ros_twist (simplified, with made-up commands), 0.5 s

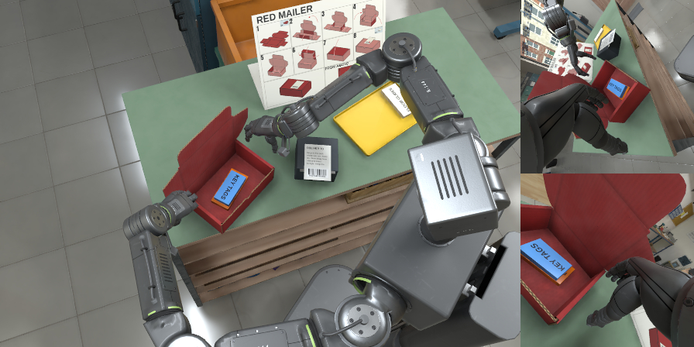R 519 -122 117, 0 1 -100, 99 14 0, 71, tips 13 -2 105, 18 81 106, 3 81 105, -11 81 102, -24 83 89. L 549 187 159, 26 -2 -97, 16 99 2, 72, tips 13 3 104, 18 -81 105, 3 -82 105, -11 -82 102, -23 -82 89. Base. Camera 165 423 1246, 24 -37 -90, -81 -58 2

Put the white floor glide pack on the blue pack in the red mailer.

right_twist: {linear: {x: -0.121, y: -0.264, z: 0.004}, angular: {x: 0.00, y: 0.00, z: 0.48}}
right_gripper: {position: 0.071}
right_thumb: {thumb_x: 0.000, thumb_y: 0.000, thumb_z: 0.000}
right_index: {index_x: 0.000, index_y: 0.000, index_z: 0.000}
right_middle: {middle_x: 0.000, middle_y: 0.000, middle_z: 0.000}
right_ring: {ring_x: 0.000, ring_y: 0.000, ring_z: 0.000}
right_little: {little_x: 0.001, little_y: -0.003, little_z: 0.001}
left_twist: {linear: {x: 0.000, y: -0.001, z: 0.000}, angular: {x: 0.00, y: 0.00, z: 0.00}}
left_gripper: {position: 0.072}
left_thumb: {thumb_x: 0.000, thumb_y: 0.000, thumb_z: 0.000}
left_index: {index_x: 0.000, index_y: 0.000, index_z: 0.000}
left_middle: {middle_x: 0.000, middle_y: 0.000, middle_z: 0.000}
left_ring: {ring_x: 0.000, ring_y: 0.000, ring_z: 0.000}
left_little: {little_x: 0.000, little_y: 0.000, little_z: 0.000}
cmd_vel: {linear: {x: 0.000, y: 0.000}, angular: {z: 0.000}}
